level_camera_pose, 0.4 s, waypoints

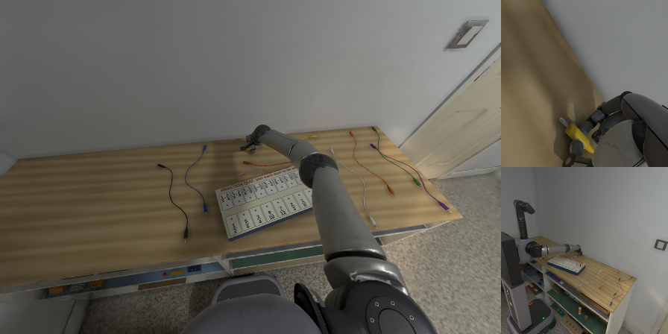R 1 606 581, 0 100 0, -35 0 94, 3, tips 15 26 91, 15 48 92, 5 36 63, -8 34 55. Base. Head -8 52. Camera 607, 0 79 61, 100 0 0
R500651395500600500465500594003t500500500i500500500m500500500r500500500 B500500500 E500500

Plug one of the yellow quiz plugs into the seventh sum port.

R500649395500600500465500594000t502517490i504485489m500500497r500500497
